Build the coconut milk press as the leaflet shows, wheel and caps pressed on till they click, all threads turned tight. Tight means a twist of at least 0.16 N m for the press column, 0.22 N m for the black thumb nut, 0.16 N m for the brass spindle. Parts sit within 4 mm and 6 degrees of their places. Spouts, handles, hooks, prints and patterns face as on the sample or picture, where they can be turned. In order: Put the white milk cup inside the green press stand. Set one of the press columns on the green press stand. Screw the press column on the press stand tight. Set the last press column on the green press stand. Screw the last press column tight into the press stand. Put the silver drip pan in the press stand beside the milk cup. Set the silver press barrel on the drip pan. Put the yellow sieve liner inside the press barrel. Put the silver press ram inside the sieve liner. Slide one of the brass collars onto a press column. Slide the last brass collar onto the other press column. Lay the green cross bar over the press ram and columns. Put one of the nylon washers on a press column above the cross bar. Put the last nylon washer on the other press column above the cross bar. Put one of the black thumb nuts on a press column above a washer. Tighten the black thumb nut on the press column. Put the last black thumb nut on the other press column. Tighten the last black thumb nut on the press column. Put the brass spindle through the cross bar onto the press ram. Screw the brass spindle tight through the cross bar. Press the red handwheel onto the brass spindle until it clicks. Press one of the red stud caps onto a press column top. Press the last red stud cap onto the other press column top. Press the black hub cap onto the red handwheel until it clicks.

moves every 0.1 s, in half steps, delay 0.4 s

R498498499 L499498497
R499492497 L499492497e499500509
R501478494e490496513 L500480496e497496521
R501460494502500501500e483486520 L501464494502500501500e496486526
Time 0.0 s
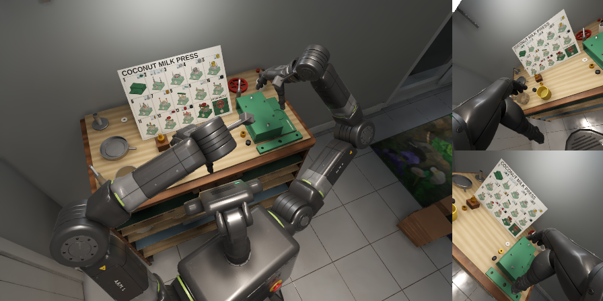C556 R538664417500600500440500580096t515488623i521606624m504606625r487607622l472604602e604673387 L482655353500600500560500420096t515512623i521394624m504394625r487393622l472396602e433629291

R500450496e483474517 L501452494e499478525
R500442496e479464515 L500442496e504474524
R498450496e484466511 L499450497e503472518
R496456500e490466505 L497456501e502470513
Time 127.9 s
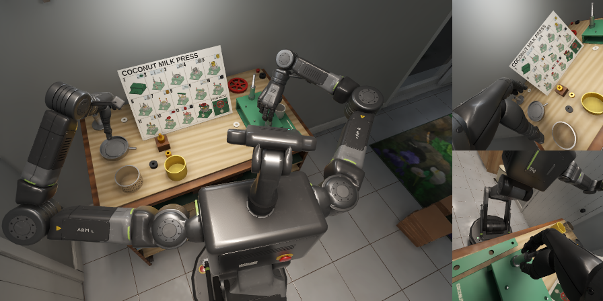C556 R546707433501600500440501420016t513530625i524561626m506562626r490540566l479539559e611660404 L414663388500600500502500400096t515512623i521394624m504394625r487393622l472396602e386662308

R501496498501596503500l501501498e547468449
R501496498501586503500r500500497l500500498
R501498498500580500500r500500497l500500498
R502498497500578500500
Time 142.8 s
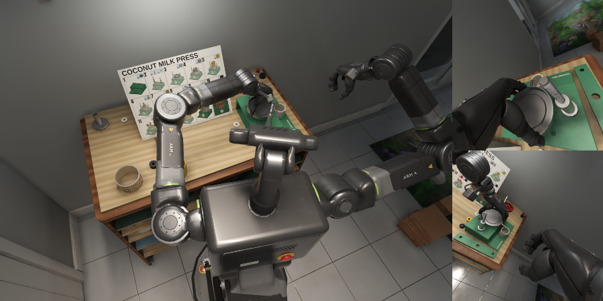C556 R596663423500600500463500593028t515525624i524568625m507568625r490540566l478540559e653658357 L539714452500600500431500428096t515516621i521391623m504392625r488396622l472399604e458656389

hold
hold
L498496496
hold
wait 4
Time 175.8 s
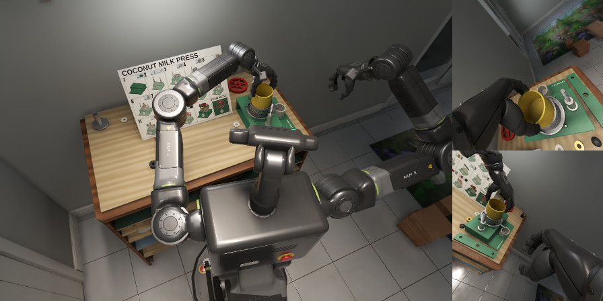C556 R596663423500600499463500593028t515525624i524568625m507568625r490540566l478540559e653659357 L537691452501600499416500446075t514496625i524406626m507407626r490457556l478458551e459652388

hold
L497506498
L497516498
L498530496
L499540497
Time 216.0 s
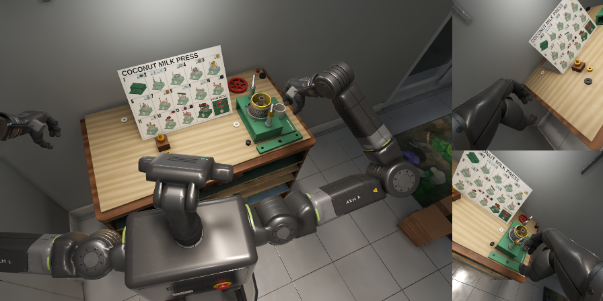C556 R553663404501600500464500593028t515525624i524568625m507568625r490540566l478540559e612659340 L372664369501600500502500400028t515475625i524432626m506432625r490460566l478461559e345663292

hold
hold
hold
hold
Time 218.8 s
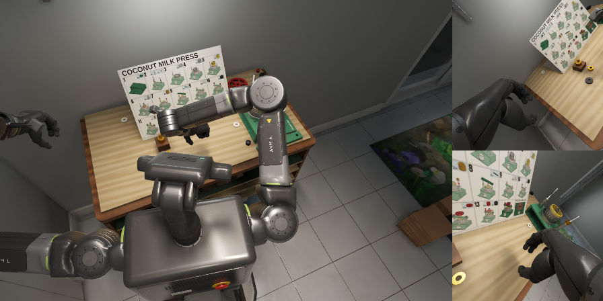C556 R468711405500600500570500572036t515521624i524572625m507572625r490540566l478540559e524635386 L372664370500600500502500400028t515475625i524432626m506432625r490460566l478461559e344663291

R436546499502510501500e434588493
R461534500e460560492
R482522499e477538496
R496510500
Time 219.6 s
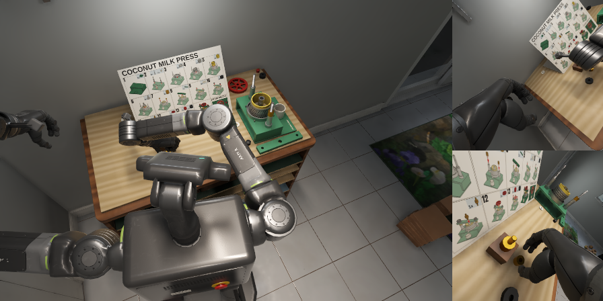C556 R442729405500600500584500555036t515521624i524572625m507572625r490540566l478540559e497664386 L372664370500600500502500400028t515475625i524432626m506432625r490460566l478461559e344663291

R503504499499500502500
R503510499e501520503
R503520499e498536503
R503528499500502500500e499544502
R501524498e498534499
R501514498500500500500e498528499
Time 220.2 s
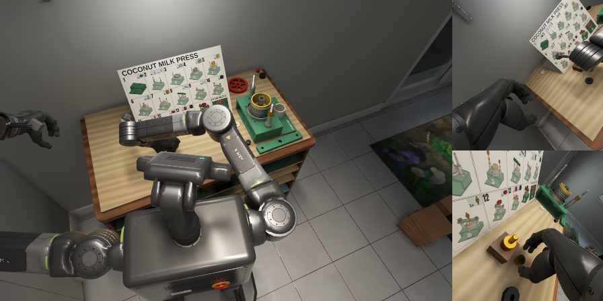C556 R442730405500600500584500555036t515521624i524572625m507572625r490540566l478540559e498665387 L372664370500600500502500400028t515475625i524432626m506432625r490460566l478461559e344663291

R501506498e498514499
hold
hold
hold
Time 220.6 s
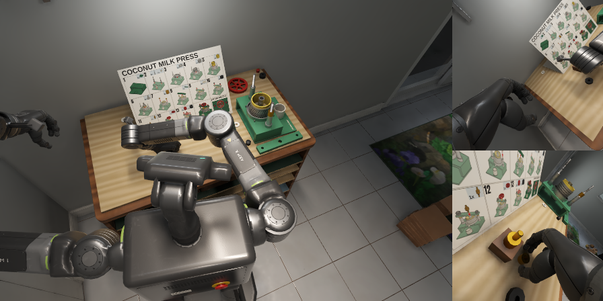C556 R442735405500600500584500554036t515521624i524572625m507572625r490540566l478540559e498673387 L372664370500600500502500400028t515475625i524432626m506432625r490460566l478461559e344663291

hold
R504498498t500506500i500495500m500495500
R504500498
Rt500506500i500495500
Rt500505500i500495500m500495500
Rt500504500i500495500m500495500
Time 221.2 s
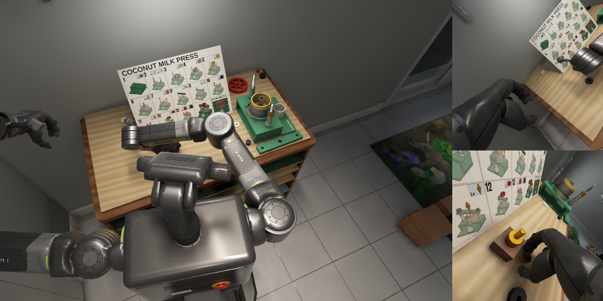C556 R442735405500600500584500554036t515521624i524572625m507572625r490540566l478540559e498673387 L372664370500600500502500400028t515475625i524432626m506432625r490460566l478461559e344663291

Rt500504500i500495500m500495500
Rt500504500i500495500m500495500
Rt500502500i500499500m500499500
Rt501508498i499497499m500498499r500500499l501500499
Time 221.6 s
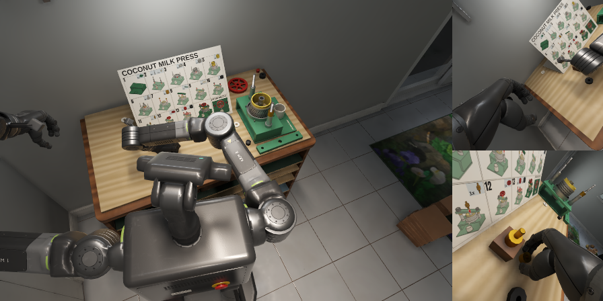C556 R442736405500600500584500554022t515529624i524565625m507566625r490540566l478540559e498674387 L372664370500600500502500400028t515475625i524432626m506432625r490460566l478461559e344663291

Rt502514496i499495498m499496498r500500497l501500497
Rt502515495i499494498m499494497
Rt501515495i499491497m499492497r500500497
R503496499r500500497l500500498
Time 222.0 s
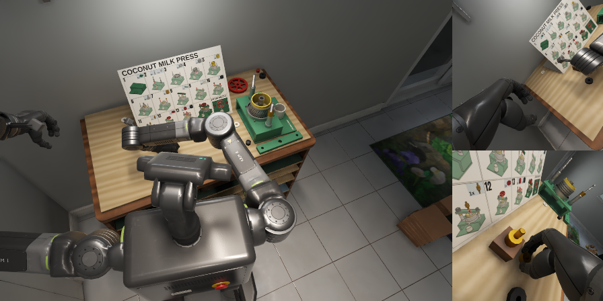C556 R442736405500600500584500554019t515529625i524563626m507563626r490540566l478540559e498673387 L372664370500600500502500400028t515475625i524432626m506432625r490460566l478461559e344663291

R503492499t501514496l500500498
R503482499r500500497l500500498
R504472500r500500497l500501498
R514466508
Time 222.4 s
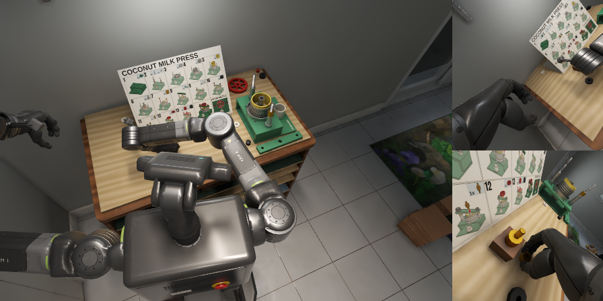C556 R442736405500600500584500554016t515532624i524563625m506562625r490540562l479540556e498674387 L372664370500600500502500400028t515475625i524432626m506432625r490460566l478461559e344663291

R528462519m500494498r500501498l500501498
R548456533500498500500
R565450546500496500500
R575448554500492500500r499501499l500501498e570450519
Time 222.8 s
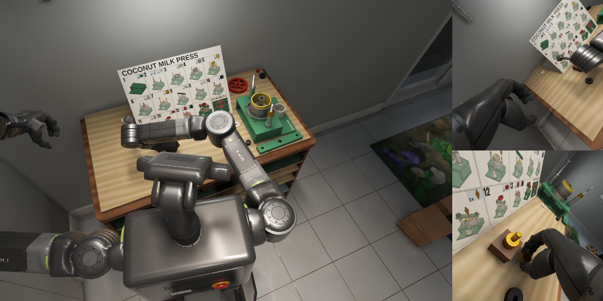C556 R443731406500600500584500554015t515531624i524562625m506562625r490540559l479541553e499671388 L372664370500600500502500400028t515475625i524432626m506432625r490460566l478461559e344663291

R577446558500490500500e571422510
R576446555500490500500e567410498
R578446556500490500500r500501499e564424494
R578446556500490500500e569448495
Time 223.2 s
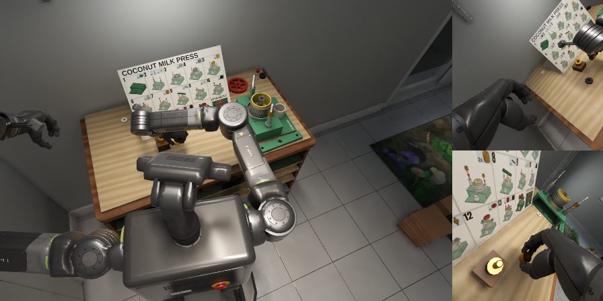C556 R454722414500600500583500556016t515532624i524562625m506562625r490541558l478541552e508667391 L372664370501600500502500400028t515475625i524432626m506432625r490460566l478461559e344663292

R580448557500490500500e572470497
R579448559500490500500e566478495
R579448559500490500500e563478491
R579446559501490498500e560482489
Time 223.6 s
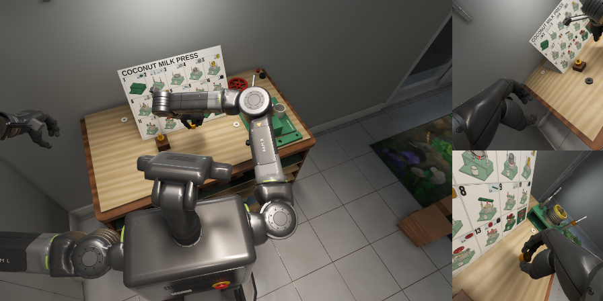C556 R472710428500600500577500563016t515532624i524562625m506562625r490542556l478542551e528648391 L372664370501600500502500400028t515475625i524432626m506432625r490460566l478461559e344663291

R576448555501488498500e557484487
R578448556502488501500e554488488
R580446557502490501500e548488487
R578450556500490500500e542490485
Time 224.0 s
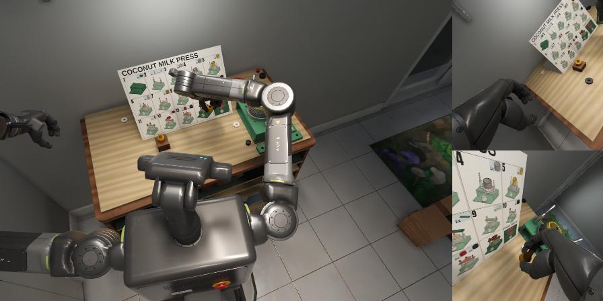C556 R487700439500600499573501568016t515532624i524562625m506562625r490542556l478542550e539644390 L372664370500600500502500400028t515475625i524432626m506432625r490460566l478461559e344663291

R577448558501490498500
R577448558503490499500
R578450556502490501500
R574462551500494500500
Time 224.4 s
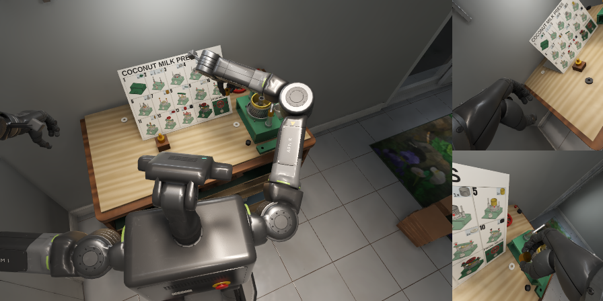C556 R506688454500600499566501575016t515532624i524562625m506562625r490542556l478542550e553641387 L372664370500600500502500400028t515475625i524432626m506432625r490460566l478461559e344663291

R565474546501496498500
R548492536
R537508524t500514496r500501500
R521518512
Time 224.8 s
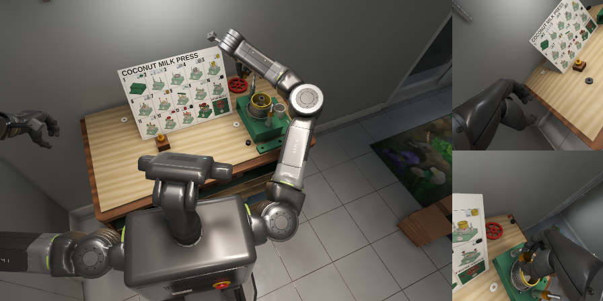C556 R522678466500600499561501579015t515532624i524562625m506562625r490542556l478542550e558641385 L372664370500600500502500400028t515475625i524432626m506432625r490460566l478461559e344663291

R508520502
R501512498
hold
R502498497
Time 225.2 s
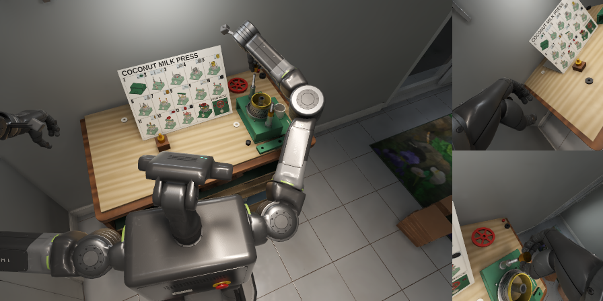C556 R530679472501600499560500580016t514532624i524562625m506562625r490543556l478542550e558643386 L372664370500600500502500400028t515475625i524432626m506432625r490460566l478461559e344663291

hold
hold
hold
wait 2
Rm501493497
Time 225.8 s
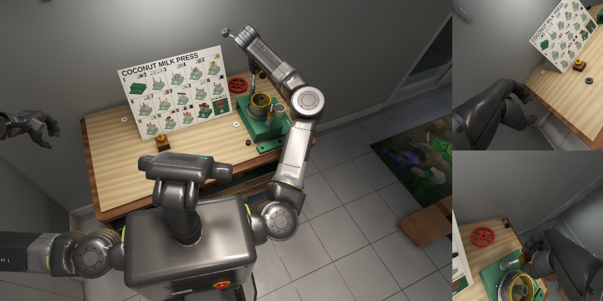C556 R530681472501600500560500580016t514532624i524562625m506562625r490543556l478542550e559644386 L372664370500600500502500400028t515475625i524432626m506432625r490460566l478461559e344663291

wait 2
R501504498
R498508499
R498510499501500498500
R498510499
R501510498
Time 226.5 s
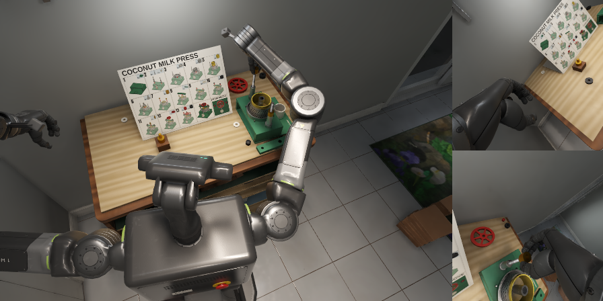C556 R530681472501600500560500580016t514531624i524562625m507562625r490543556l478542550e559644386 L372664370500600500502500400028t515475625i524432626m506432625r490460566l478461559e344663291

R502506497
Rt502515496i498492498
hold
R503498499
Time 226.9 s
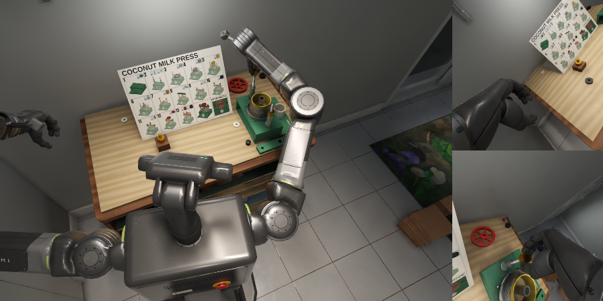C556 R530684472502600500560499580016t514531624i524562625m507562625r490543556l478542550e559645387 L372664370500600500502500400028t515475625i524432626m506432625r490460566l478461559e344663291

hold
hold
hold
R502506497
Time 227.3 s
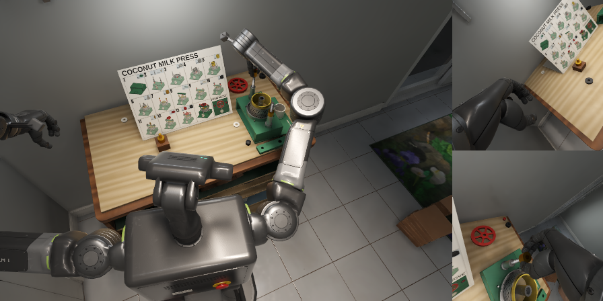C556 R530685472502600500560499580016t514531624i524562625m507562625r490543556l478542550e559645387 L372664370500600500502500400028t515475625i524432626m506432625r490460566l478461559e344663291

R502516497
R503532499
R501542498
R501546498
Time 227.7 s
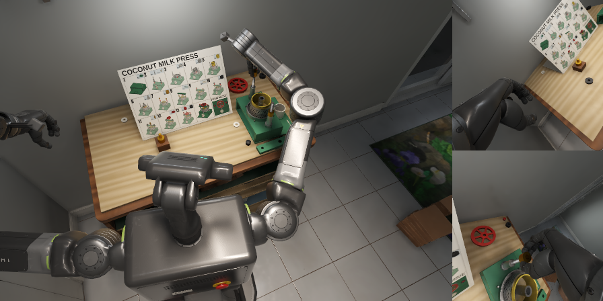C556 R530685472502600500560499580016t514531625i524562626m507562625r490543556l478542550e559645387 L372664370500600500502500400028t515475625i524432626m506432625r490460566l478461559e344663291

R501544498e505514503
R501534498t503515495m499493497e503510502
R501520498e502506501
R501512498
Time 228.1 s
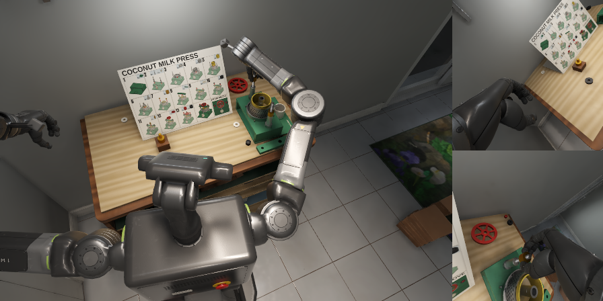C556 R530694472502600500560499580016t514531625i524562626m507562625r490543556l478542550e561649388 L372664370500600500502500400028t515475625i524432626m506432625r490460566l478461559e344663291

R501508498
R501504498
R501502498
hold
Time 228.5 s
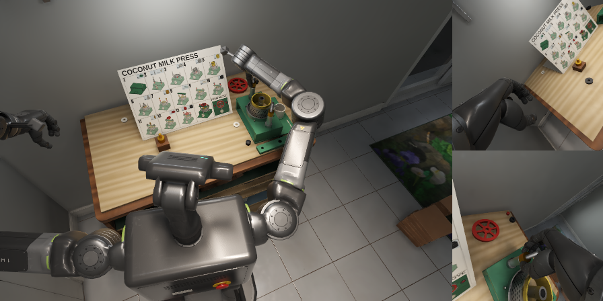C556 R530700472502600500560499580016t515531624i524562626m506562625r490543556l478542550e562651388 L372664370500600500502500400028t515475625i524432626m506432625r490460566l478461559e344663291

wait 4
Rt501507499i499495499m500497499
R501498498t500499500i500499500m500499500
Ri500501500m500501500
R501496498t500499500i500502500m500502500
R501486498t500499500i500502500m500502500
R501470498t500498500i500503500m500503500
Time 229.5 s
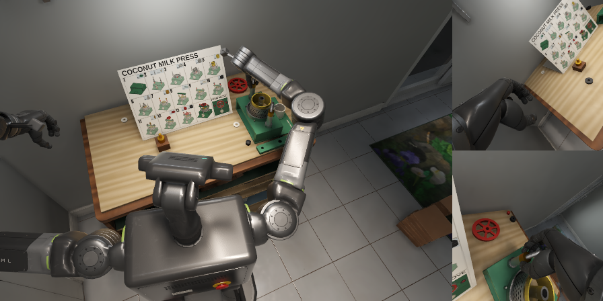C556 R530701472502600500560499580016t515531624i524562626m506562625r490543556l478542550e562651388 L372664370500600500502500400028t515475625i524432626m506432625r490460566l478461559e344663291

R503442499t500492500i500508500m500508500r500499502l500499503
R504422498t500487500i500513500m500513500r500498506
R502416497t500487500i500512500m500513500r500499505l501498506
R501424494r500499503l500499503e486466492
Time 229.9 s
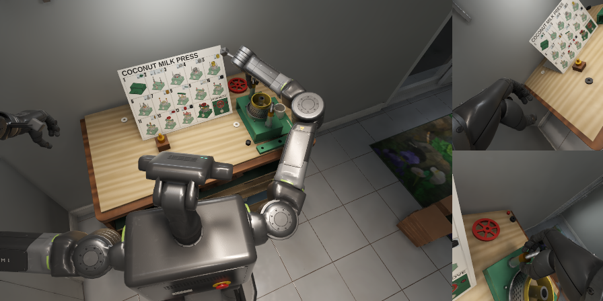C556 R530700472502600500560499580020t515529625i524564626m506564626r490543556l478542550e562651388 L372664370500600500502500400028t515475625i524432626m506432625r490460566l478461559e344663291

R505440484500498500500r500500502e501468487
R509458470r500500502l501499503
R510472448499498497500r500500502
R512478430498496496500r500500502
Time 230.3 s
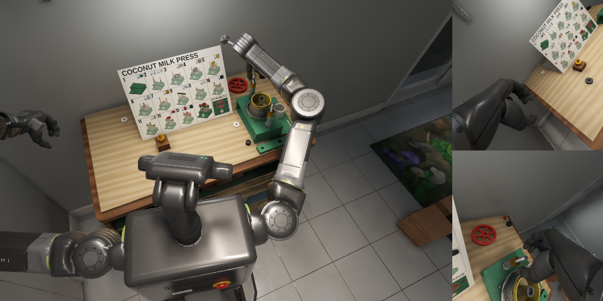C556 R530686472501600500560499580043t515518625i524576626m506576626r490541561l478541554e560646387 L372664370500600500502500400028t515475625i524432626m506432625r490460566l478461559e344663291

R514484410496492495500r500500502l500500502
R516490395494488494500e567488459
R516498391492488493500r500499501e564490455
R515502390492488490500r500499501
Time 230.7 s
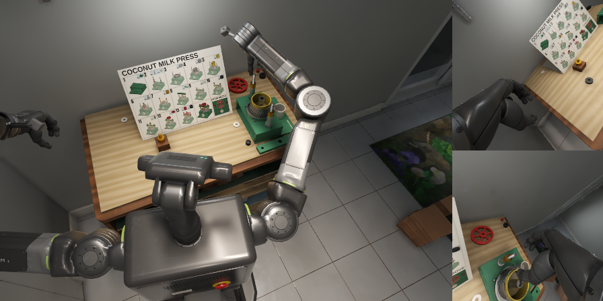C556 R531675464503600500559498581051t515514625i524579626m506580625r490541564l479539558e566640382 L372664370500600500502500400028t515475625i524432626m506432625r490460566l478461559e344663291

R514502394493488491500
R513502405492488493500
R511510416492490493500
R509516426494490494500e530504474
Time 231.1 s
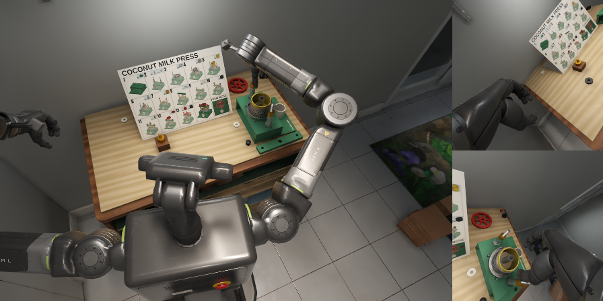C556 R534674442508600497552499585051t515514625i524579626m506580625r490541565l479539560e580638372 L372664370500600500502500400028t515475625i524432626m506432625r490460566l478461559e344663291

R508524437496492495500
R508530444496492495500
R507540453494492494500
R507548462496492495500
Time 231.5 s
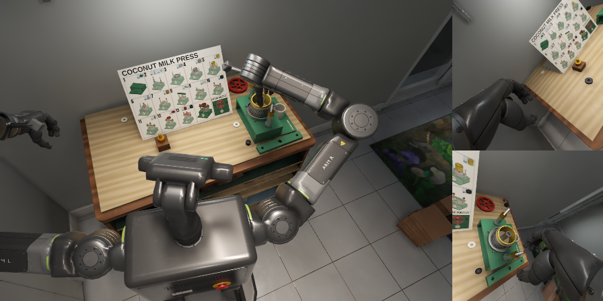C556 R536675424513599495546499589051t515514625i524579626m506580625r490540566l479539560e587640367 L372664370500600500502500400028t515475625i524432626m506432625r490460566l478461559e344663291

R504560470497492493500
R504568477497492493500
R504582486495490492500e506524506
R502592492495490492500e500524512
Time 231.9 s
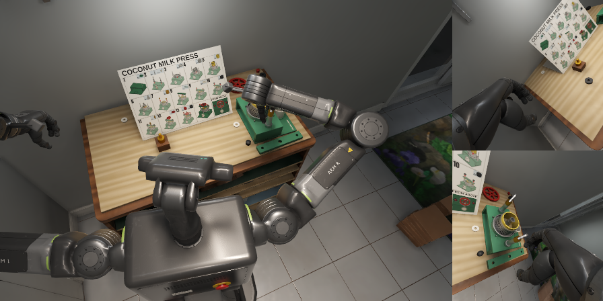C556 R537681411518598493540499592051t515514625i524579626m506580625r490540566l479539560e592642363 L372664370500600500502500400028t515475625i524432626m506432625r490460566l478461559e344663291

R499604497497490493500e496530519
R500608500497490493500e494536522
R500602500499492495500e491534523
R500586500499496497500
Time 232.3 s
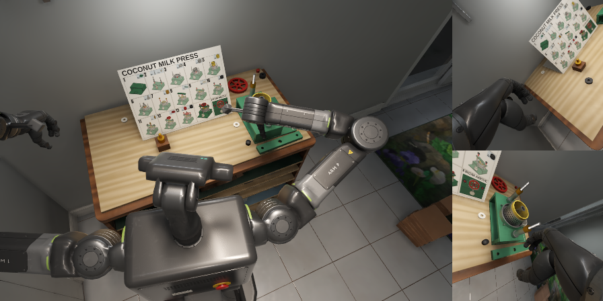C556 R538699406524597492533500595051t515514625i524579626m506580625r490540566l479539560e594649364 L372664370500600500502500400028t515475625i524432626m506432625r490460566l478461559e344663291

R501562498
R503536499
R503516499
R500504500
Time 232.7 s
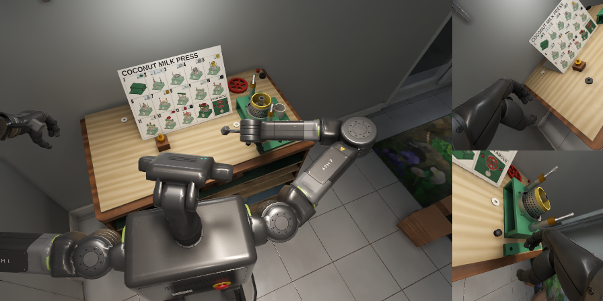C556 R538722406529595492527500596051t515514625i524579626m506580625r490540566l479539560e592656369 L372664370500600500502500400028t515475625i524432626m506432625r490460566l478461559e344663291

R500500500
hold
hold
hold
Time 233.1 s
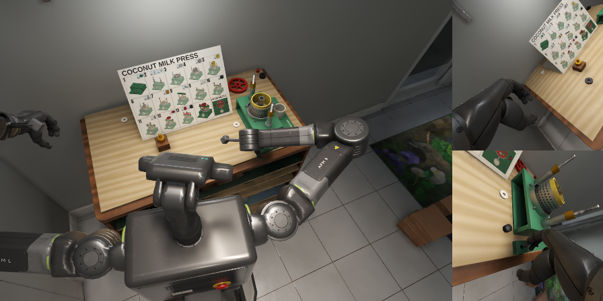C556 R538729406529595492527500596051t515514625i524579626m506580625r490540566l479539560e592658370 L372664370500600500502500400028t515475625i524432626m506432625r490460566l478461559e344663291

R503506502
R505514503
R506518501
R507516500
hold
R503504499
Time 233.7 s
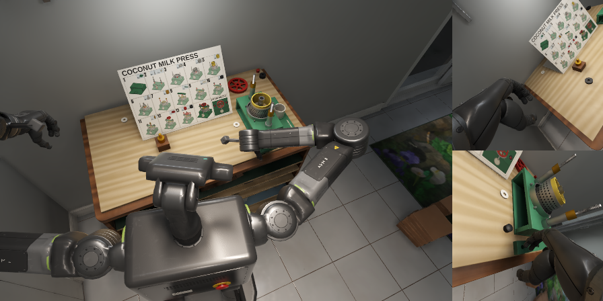C556 R539730406529595492527500596051t515514625i524579626m506580625r490540566l479539560e592659370 L372664370500600500502500400028t515475625i524432626m506432625r490460566l478461559e344663291

Ri500502500
R500500500i500502499
R495500497i500502499
R485500493i500502499
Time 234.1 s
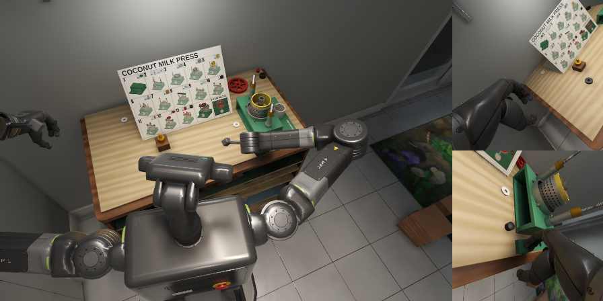C556 R539733406529595492527500596050t515514625i524578626m506580625r490540566l479539560e592661370 L372664370500600500502500400028t515475625i524432626m506432625r490460566l478461559e344663291

R471500487
R457500481e456490534
R444500476
R440500471i502494501
R438500472i502493501
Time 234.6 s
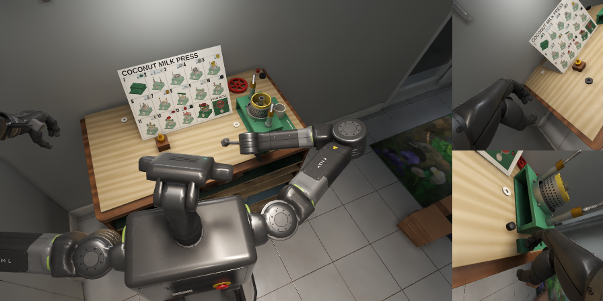C556 R538733405529595492527500596052t515514625i523582625m506580625r490540566l479539560e590660373 L372664370500600500502500400028t515475625i524432626m506432625r490460566l478461559e344663291

R438500472i502491501
R439502470i503490500e426500537
R439502470i503490500e427492533
R439502470i503490499e422480528
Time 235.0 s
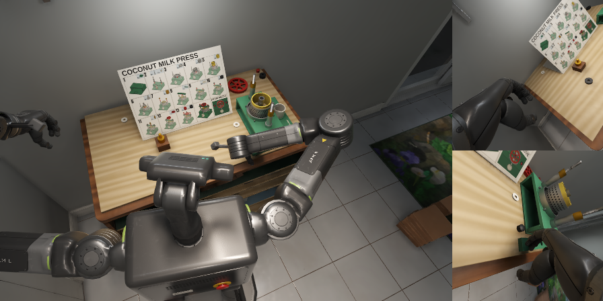C556 R528733401530595492527500596054t515514625i522585625m506580625r490540566l479539560e581659380 L373664370500600500502500400028t515475625i524432626m506432625r490460566l478461559e344663291

R439502470497498501500i502490499e416480524
R442502472e421480518
R447502475e430476512
R462502482i501492499e448486506
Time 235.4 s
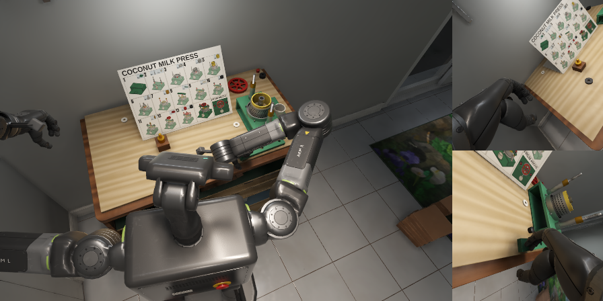C556 R514732395530595493528499596052t515514625i523582626m506580625r490540566l479539560e562657389 L372664370500600500502500400028t515475625i524432626m506432625r490460566l478461559e344663291

R478502487e470496503
R488502493
hold
Ri501495500
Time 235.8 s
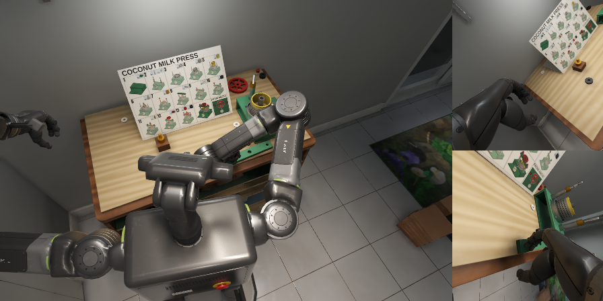C556 R503732390530595492527499596050t515514625i524578625m506580625r490540566l479539560e548652392 L372664370500600500502500400028t515475625i524432626m506432625r490460566l478461559e344663291

hold
Ri501498501
Ri501500501
hold
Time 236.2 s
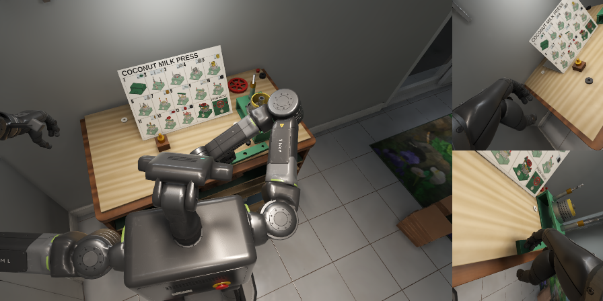C556 R501732389530595492527499596049t515514625i524576625m506580625r490540566l479539560e546652392 L372664370500600500502500400028t515475625i524432626m506432625r490460566l478461559e344663291

R503496499i500502500
R503484499i500503500e501478494
R510476506i500503500e504460486
R519474516i499503500e517458483
R535480528501498503500
